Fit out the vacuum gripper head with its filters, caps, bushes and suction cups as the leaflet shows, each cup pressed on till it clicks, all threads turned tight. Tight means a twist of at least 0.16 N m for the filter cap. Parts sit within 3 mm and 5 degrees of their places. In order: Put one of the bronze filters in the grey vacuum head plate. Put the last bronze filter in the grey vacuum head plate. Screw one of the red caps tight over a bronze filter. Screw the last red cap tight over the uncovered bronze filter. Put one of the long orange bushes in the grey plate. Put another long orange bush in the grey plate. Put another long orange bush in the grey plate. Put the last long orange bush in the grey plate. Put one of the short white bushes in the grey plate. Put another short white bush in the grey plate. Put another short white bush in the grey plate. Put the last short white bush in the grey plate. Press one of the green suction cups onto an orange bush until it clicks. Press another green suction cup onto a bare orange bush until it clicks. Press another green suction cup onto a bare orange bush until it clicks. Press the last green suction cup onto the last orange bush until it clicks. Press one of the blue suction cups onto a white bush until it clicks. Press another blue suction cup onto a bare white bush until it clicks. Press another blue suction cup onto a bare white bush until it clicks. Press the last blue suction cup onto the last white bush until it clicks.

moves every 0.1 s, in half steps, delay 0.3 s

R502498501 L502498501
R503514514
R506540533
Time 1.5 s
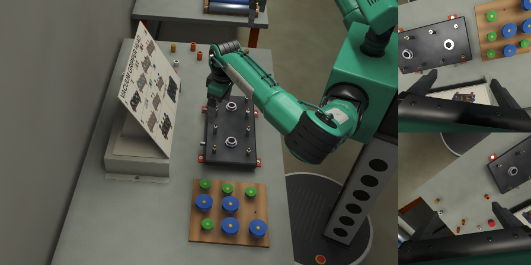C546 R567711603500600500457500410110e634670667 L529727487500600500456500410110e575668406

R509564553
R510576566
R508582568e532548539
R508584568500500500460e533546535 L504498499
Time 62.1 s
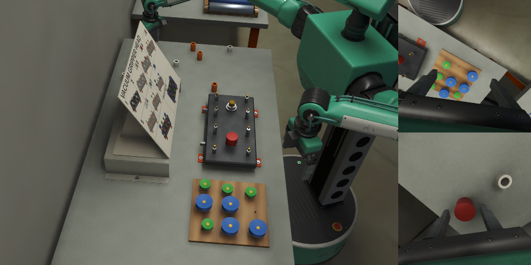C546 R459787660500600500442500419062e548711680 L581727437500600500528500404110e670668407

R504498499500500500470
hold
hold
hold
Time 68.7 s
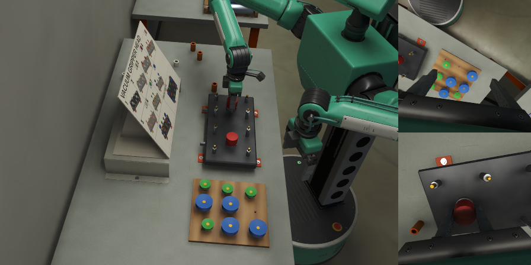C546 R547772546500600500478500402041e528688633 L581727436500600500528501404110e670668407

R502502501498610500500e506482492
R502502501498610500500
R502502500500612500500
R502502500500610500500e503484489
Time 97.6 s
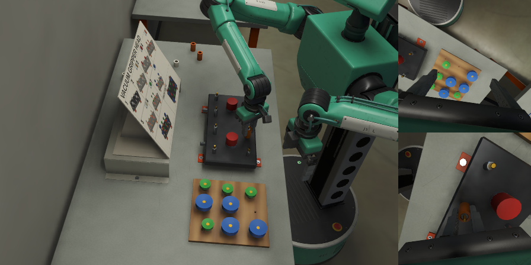C546 R561775510500600500416500445028e527691592 L581727436500600501528501404110e670668407

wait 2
R498464509
R495430520500500500506e506462532
R486428551e502460565
R475452584e497474596
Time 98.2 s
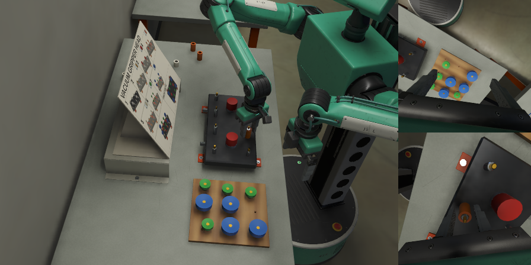C546 R561775510500600500416500445038e527691592 L581727436500600501528501404110e670668407

R467478607e495494613
R464496612e497506620
R464506612e503512621
R466508611e510514623
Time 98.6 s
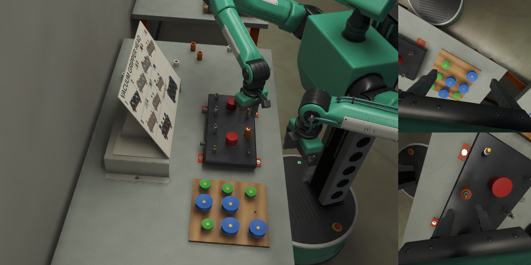C546 R558763519499600500416500445044e528684605 L581727436500600501528501404110e670668407

R466508611e518518623
R466508611e526520621
R464508612e534524623
R464508612e542528621
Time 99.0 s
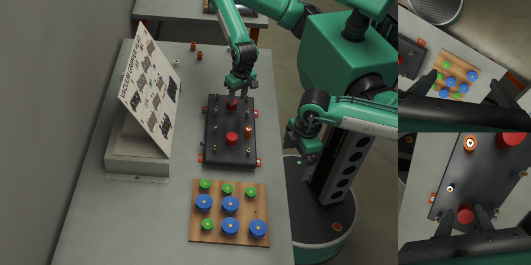C546 R550763542500600500416499445044e529685631 L581727436500600501528501404110e670668407

R466508611e551530615
R466508611e559534613
R466508611500500500500e566540609
R464508612e572540602
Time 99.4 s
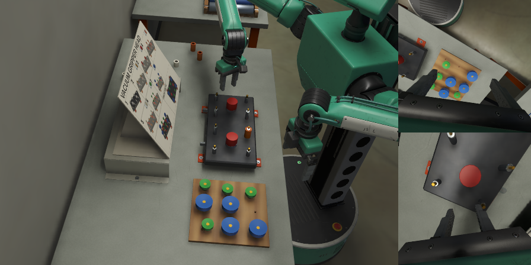C546 R541765568499600500416499445044e539692663 L581727436500600501528501404110e670668407

R464508612
R463508610
R465508609
R463508610502500500500
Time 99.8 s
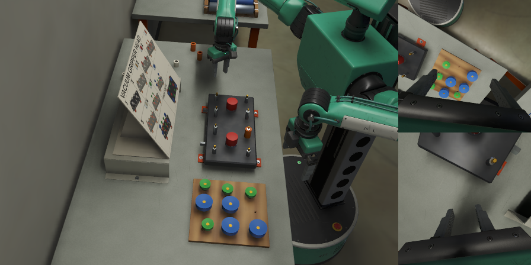C546 R535767588500600499417499445044e550698680 L581727436500600501528501404110e670668407

R464508612
R463508610
R463510610
R464512606
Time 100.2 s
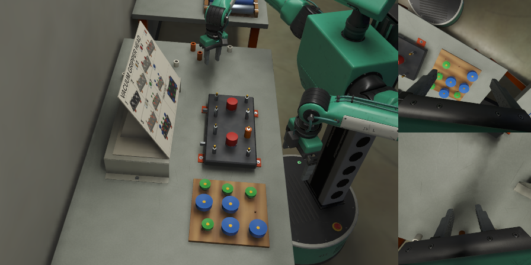C546 R527769611500600499417499445044e567708696 L581727436500600501528501404110e670668407

R473522583
R484530553
R492522525
R498508507
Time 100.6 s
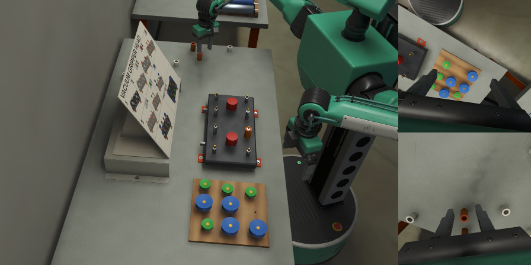C546 R519771634500600499417500445044e582716704 L581727436500600500528501404110e670668407

hold
hold
hold
hold
